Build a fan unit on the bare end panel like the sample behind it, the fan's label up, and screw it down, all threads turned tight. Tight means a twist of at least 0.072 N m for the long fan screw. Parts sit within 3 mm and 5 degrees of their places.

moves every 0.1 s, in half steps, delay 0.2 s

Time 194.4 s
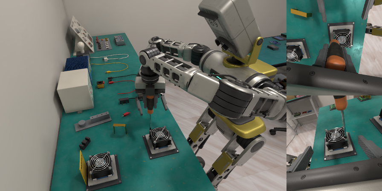C536 R508641412522538410403500477110e519604529 L503619397500600499599500484029e551570343

L496504499501614498500
L497504501500612500500
L499502502500604500500e496510499
L499494502500560500500
L500488500500508500500
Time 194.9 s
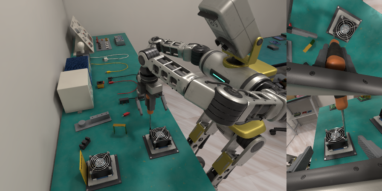C536 R508641412522538410403500477110e519604529 L502619397500600500536500407029e548576343

L500488500500452500500
L500494500500410500500
L502498501500392500500
L502500501501390503500
L503500499501390503500e508478503
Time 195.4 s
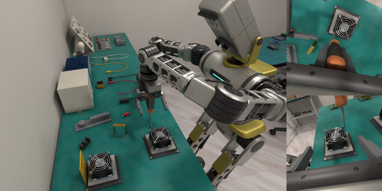C536 R508641412522538410403500477110e519604529 L502618397500600500544499410029e549574343

L503500499500390500500
L502498501500390500500
L501500503500390500500
L501500503500390500500e510476508
L499500502500390500500
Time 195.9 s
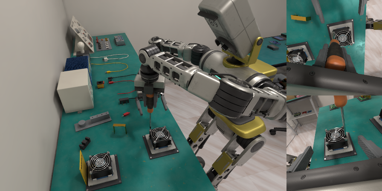C536 R508641412522538410403500477110e519604529 L503618397500600500600500491029e551569344

L499498502499390502500
L500500500499390502500
L500500500502390501500
L499500502502390501500e510474514
L497498501500390500500
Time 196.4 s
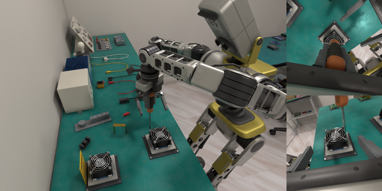C536 R508641412522538410403500477110e519604529 L503618397500600499567501574029e553563346

L499498502500392500500
L500500500500390500500
L498500499500390500500
L498498499500390500500
L498498499500390500500e515472526
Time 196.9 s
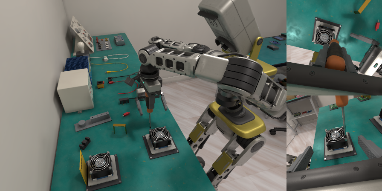C536 R508641412522538410403500477110e519604529 L503618398500600500461500592029e556557350

L498498499500390500500
L498500499499390502500
L499500497499390502500
L501500498500398500500
L500498500500436500500
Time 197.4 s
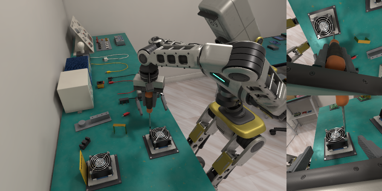C536 R508641412522538410403500477110e519604528 L502618397500600500401500514029e560550356

L500498500500476500500
L500500500
hold
L500502500
L500508500
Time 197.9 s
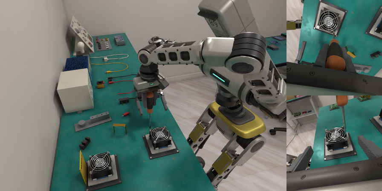C536 R508641412522538410403500477110e519604529 L502618397500600500406499465029e562547359

L500514500500508500500
L500510500500546500500
L500506500500588500500
L500504500500608500500
L500504500500612500500
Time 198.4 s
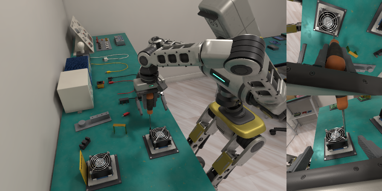C536 R508641413522538410403500477110e519604529 L502619397500600500402500479029e560549358

L502504501500612500500e488522479
L502504501500612500500
L502504501500612500500
L500504500501612498500
L501504498501612498500
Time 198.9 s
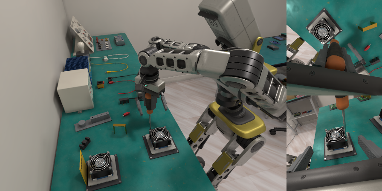C536 R508641413522538410403500477110e519604529 L502619398500600500431500572029e557555352

L501504498500612500500
L503504499500612500500e492522485
L501504498500614500500
L501504498500614500500
L501504498500612500500
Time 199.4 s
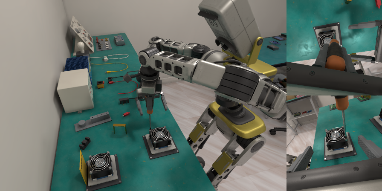C536 R508641412522538410403500477110e519604529 L503619397500600500527500596029e554562347

L499504497500612500500
L499504497501612498500e492520491
L498504499501612498500
L498504499500612500500
L498504499500612500500
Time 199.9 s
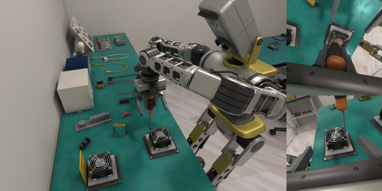C536 R508641413522538410403500477110e519604529 L503619397500600500597500525029e551568344

L498504499502612501500
L498504499502612501500
L497504501500614500500e494514498
L497504501500614500500
L497502501500604500500
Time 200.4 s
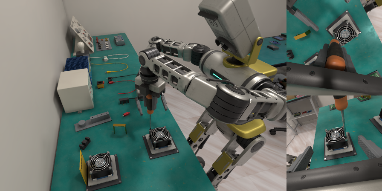C536 R508641412522538410403500477110e519604529 L503619397500600500571500429029e549574342

L497496501500560500500
L500488500500506500500
L502486501500450500500
L502494501502410501500
L500500500500394500500
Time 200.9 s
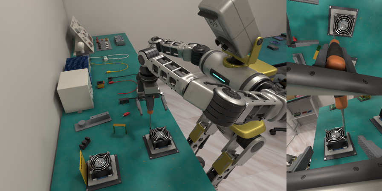C536 R508641412522538410403500477110e519604528 L502619397500600500513500401029e548576343

L501500498500392500500e509478503
L502498501500390500500
L502498501499390502500
L502500501500390500500
L501500503500390500500
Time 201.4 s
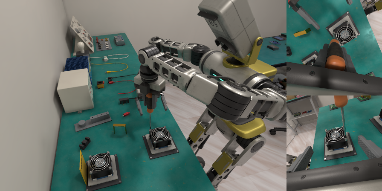C536 R508641412522538410403500477110e519604529 L502618397500600500588500452029e550571343

L501500503500390500500e510476508
L499500502499390502500
L500500500499390502500
L500500500500390500500
L499498502500390500500
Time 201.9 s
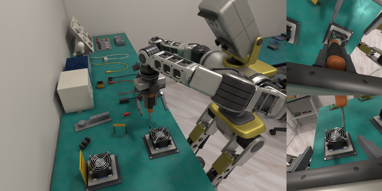C536 R508641412522538410403500477110e519604529 L503618397500600500586500550029e552565345

L499498502500390500500e512472515
L499498502500390500500
L499500502499390502500
L498500499499390502500
L498500499500390500500
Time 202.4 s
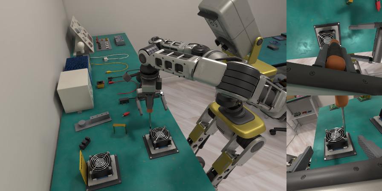C536 R508641413522538410403500477110e519604529 L503618398500600500502500600029e555559348

L498498499500390500500
L498498499500390500500e515472524
L498498499500390500500
L498500499499390502500
L499500497499390502500
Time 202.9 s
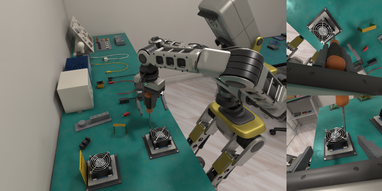C536 R508641412522538410403500477110e519604529 L502618397500600500415500553029e558553353

L501500498500398500500
L500498500500436500500
L500500500500476500500
L500500500
hold
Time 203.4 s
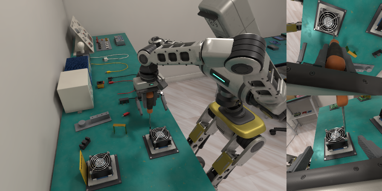C536 R508641412522538410403500477110e519604529 L502618397500600500405500467029e561548359

L500500500
L500508500
L500514500500508500500
L502512501500546500500
L500506500500588500500
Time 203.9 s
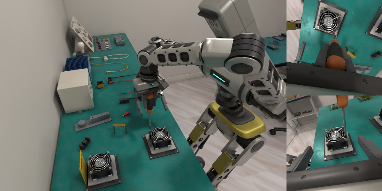C536 R508641412522538410403500477110e519604529 L502619397500600500406500466029e561548359

L500504500500608500500
L502504501501612498500
L502504501500612500500e489522477
L502504501500612500500
L502504501500612500500
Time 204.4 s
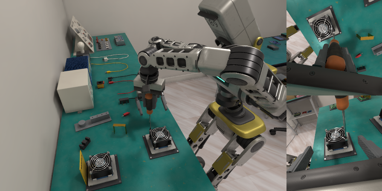C536 R508641412522538410403500477110e519604529 L502620398500600500412500548029e558553354

L500504500501614498500
L501504498501614498500
L501504498500612500500e490522484
L503504499500612500500
L501504498500612500500
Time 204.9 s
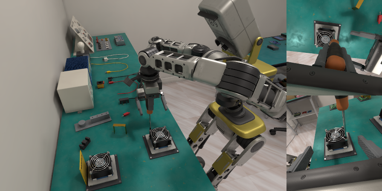C536 R508641413522538410403500477110e519604529 L503620398500600500497500600029e555560348

L501504498500612500500
L501504498500612500500
L499504497500614500500
L499504497501614498500e492520491
L498504499501612498500
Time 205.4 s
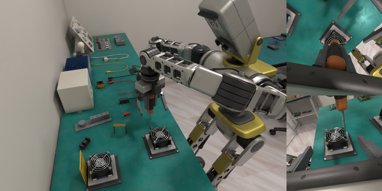C536 R508641413522538410403500477110e519604529 L503620397500600500584501554029e552566345

L498504499500612500500
L498504499500612500500
L498504499502612501500
L498504499502612501500
L497504501500612500500e494516498
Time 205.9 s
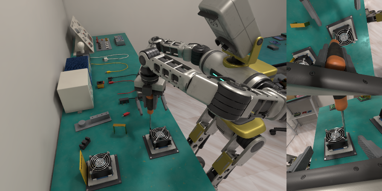C536 R508641412522538410403500477110e519604529 L503620397500600499589500454029e550571343

L497504501500612500500
L497502501500604500500
L497496501500562500500
L499488502500508500500
L500486500500452500500
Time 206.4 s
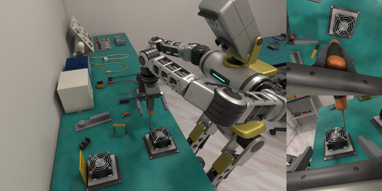C536 R508641412522538410403500477110e519604529 L502620397500600500513500401029e548576342

L502494501502410501500
L502500501502392501500e508478501
L503500499500390500500
L502498501500390500500
L502500501500390500500
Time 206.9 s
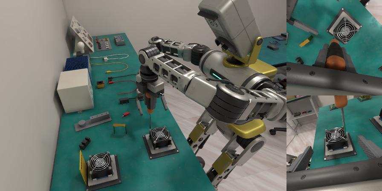C536 R508641412522538410403500477110e519604529 L502618397500600500569500428029e549573343

L500500500500390500500
L501500503500392500500e510476508
L501498503500390500500
L499498502499390502500
L500500500499390502500
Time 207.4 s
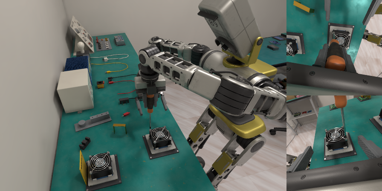C536 R508641412522538410403500477110e519604529 L503618397500600500598500521029e551568344

L500500500500390500500
L499498502502390501500e511474512
L499500502502390501500
L499500502500390500500
L497500501500390500500
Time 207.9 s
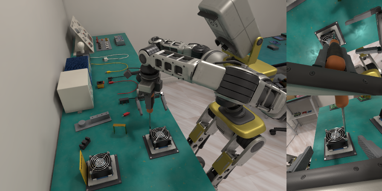C536 R508641412522538410403500477110e519604529 L503618397500600500532500595029e554562346

L498498499500390500500
L498498499500390500500e514472521
L498500499500390500500
L498500499500390500500
L498498499500390500500
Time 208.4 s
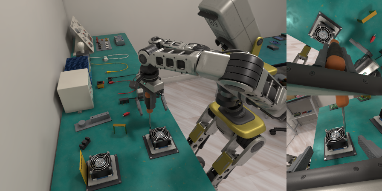C536 R508641412522538410403500477110e519604529 L502618398500600500435500576029e557555351

L500498500500390500500
L498498499500390500500
L499500497500398500500
L501500498500436500500
L502500501500476500500
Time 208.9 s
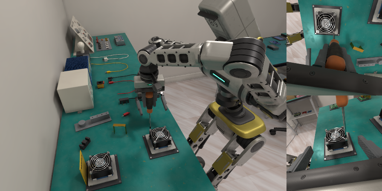C536 R508641412522538410403500477110e519604529 L502618397500600500401500484029e560549357

L500500500
hold
hold
L500508500
L500514500500508500500
L500512500500546500500
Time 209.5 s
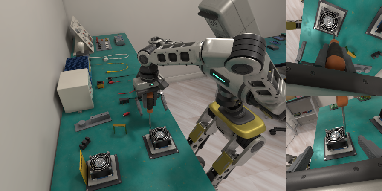C536 R508641412522538410403500477110e519604529 L502618397500600500406500465029e561548359

L499506502500584500500
L502504501500602500500e489518477
L502504501500608500500
L502504501500608500500
L500504500500608500500
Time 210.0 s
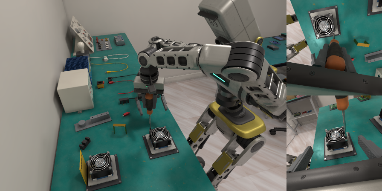C536 R508641413522538410403500477110e519604529 L502620398500600500403500526029e559551355

L500504500500608500500
L500504500500608500500
L501504498500608500500
L501504498500608500500e492522485
L501504498500608500500
